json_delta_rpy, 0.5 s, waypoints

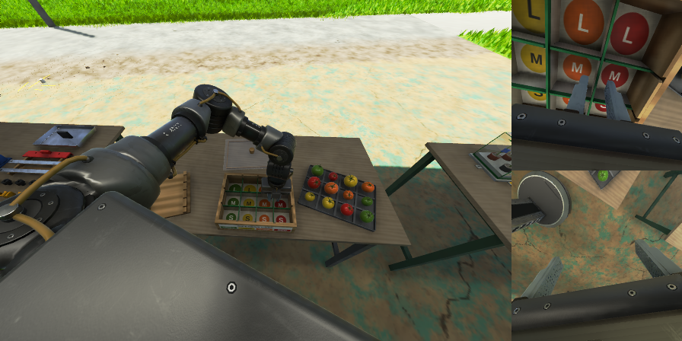R 461 -370 549, 0 0 -100, 91 -42 0, 110. L 472 122 69, 0 0 -100, 40 -92 0, 26. Base. Head 26 52. Camera 118 33 719, 55 27 -79, 44 -90 0

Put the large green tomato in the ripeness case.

{"right": {"position": {"x": -0.4, "y": -0.2, "z": 0.1}}, "left": {"position": {"x": -1.4, "y": 31.6, "z": 108.6}, "rotation": {"roll": 0.0, "pitch": -0.1, "yaw": 0.0}}}
